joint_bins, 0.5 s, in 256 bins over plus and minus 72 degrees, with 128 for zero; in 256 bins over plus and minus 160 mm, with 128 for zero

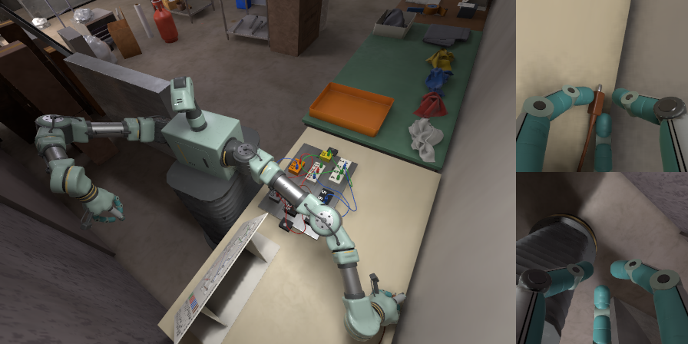R joints 126 30 -104 104 -92 106 -54, 436 -121 228, 0 0 -100, 0 -100 0, 23, tips 0 -19 146, 17 9 147, -17 10 147. L joints 90 75 -117 45 -151 108 80, 233 851 18, -58 49 -65, -50 42 76, 24, tips 0 21 147, 18 -8 146, -18 -8 146. Torso joints 264. Base. Camera 501 573 947, -49 -34 -80, -45 89 -10

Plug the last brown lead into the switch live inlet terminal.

128 128 128 128 128 128 128 41 128 128 128 128 128 128 128 128 128 129 128 128 129 127 129 128 0 128 126 128 123 130 127 134 130 126 128 128 128 128
